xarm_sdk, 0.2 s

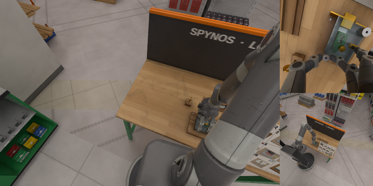R 446 -105 925, 0 0 -100, -98 -21 -1, 20, tips 0 -24 176, 30 95 176, 0 20 178, -30 96 176. Base. Head 17 58. Camera 7 176 1735, 51 16 -84, 29 -96 0
arm.set_servo_cartesian([445.9, -105.3, 925.4, -179.7, 0.2, -77.8])
arm.set_gripper_position(112)
arm.move_thumb(0.0, -23.7, 175.7)
arm.move_index(30.3, 95.0, 176.0)
arm.move_middle(0.0, 19.6, 177.6)
arm.move_ring(-30.3, 95.8, 175.6)
base.move(0.0, 0.0, 0.0)
head.move(17.0, 57.5)

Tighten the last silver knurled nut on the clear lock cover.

arm.set_servo_cartesian([445.9, -104.6, 926.3, -179.7, 0.2, -86.3])
arm.set_gripper_position(134)
arm.move_thumb(0.0, -26.1, 175.7)
arm.move_index(30.3, 94.9, 176.0)
arm.move_middle(0.0, 22.2, 177.6)
arm.move_ring(-30.3, 95.7, 175.5)
